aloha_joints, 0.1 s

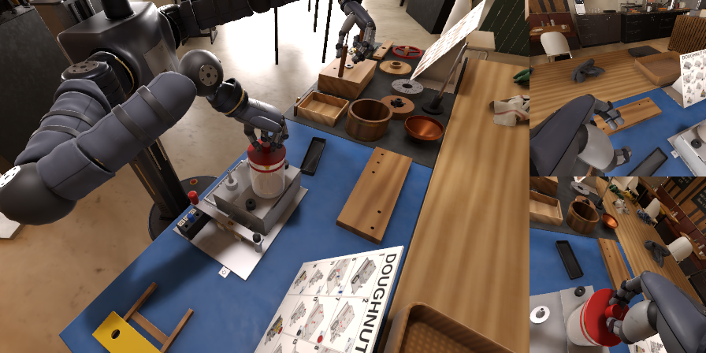R joints 88 72 -70 120 82 -73 28, 489 -272 239, 0 0 -100, 93 36 0, 16, tips 15 31 124, 24 62 125, 6 62 125, -10 42 56, -22 42 51. L joints 98 23 -80 53 118 -66 10, 675 40 318, -29 -50 -82, -87 50 0, 35, tips 15 -22 124, 23 -72 125, 6 -72 125, -10 -40 66, -22 -39 60. Torso joints 625. Base. Camera 579 -702 625, -15 65 -75, 98 17 -5
[1.717, 0.396, -1.400, 0.920, 2.061, -1.144, 0.174, 0.36, 0.015, -0.022, 0.124, 0.023, -0.072, 0.125, 0.006, -0.072, 0.125, -0.010, -0.040, 0.066, -0.022, -0.039, 0.060, 1.539, 1.265, -1.215, 2.099, 1.433, -1.281, 0.491, 0.17, 0.015, 0.031, 0.124, 0.024, 0.062, 0.125, 0.006, 0.062, 0.125, -0.010, 0.042, 0.056, -0.022, 0.042, 0.051, 0.625, 0.000, 0.000, 0.000]

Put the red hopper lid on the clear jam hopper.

[1.717, 0.396, -1.400, 0.921, 2.061, -1.144, 0.174, 0.36, 0.015, -0.022, 0.124, 0.023, -0.071, 0.125, 0.007, -0.072, 0.125, -0.010, -0.040, 0.066, -0.021, -0.039, 0.059, 1.539, 1.262, -1.217, 2.106, 1.415, -1.287, 0.496, 0.01, 0.017, 0.048, 0.118, 0.022, 0.052, 0.122, 0.006, 0.053, 0.121, -0.010, 0.042, 0.056, -0.021, 0.041, 0.051, 0.625, 0.000, 0.000, 0.000]
